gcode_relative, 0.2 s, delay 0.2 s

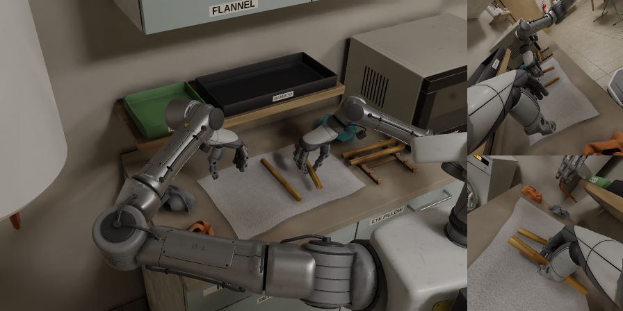R 677 24 47, 0 8 -100, -3 100 8, 15, tips 16 37 133, 25 68 135, 7 68 135, -12 68 131. L 562 313 183, 0 0 -100, -32 95 0, 60, tips 12 -13 134, 25 -89 135, 6 -89 135, -11 -89 131. Base. Camera -419 521 996, 78 -18 -61, -23 -97 -1

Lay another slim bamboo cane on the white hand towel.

T1 G91 G1 X0.9 Y12.2 Z-1.2 A-0.5 B-0.4 C4.3 S0.4
T2 G91 G1 X0.0 Y0.4 Z-0.1 A0.0 B0.0 C0.0 S59.8
